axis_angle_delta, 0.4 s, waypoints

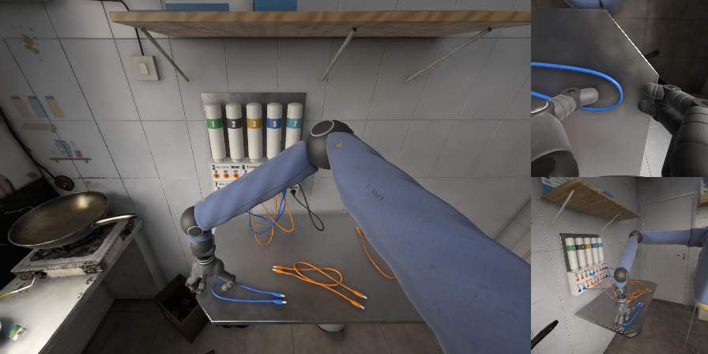R 549 269 8, 0 0 -100, -9 100 0, 66, tips 0 -45 162, 15 46 164, -15 41 164. Base. Head 7 31. Camera 146 11 772, 85 11 -51, 13 -99 0

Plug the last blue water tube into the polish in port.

position: 0.1 -0.1 4.9; rotation: -0.96 0.05 -0.26 0.2; gripper: 5.2; thumb: 0.0 0.7 -0.1; index: 0.0 -1.0 -0.2; middle: 0.0 -0.6 -0.2
base: 0.0 0.0 0.0
head: -0.1 0.1
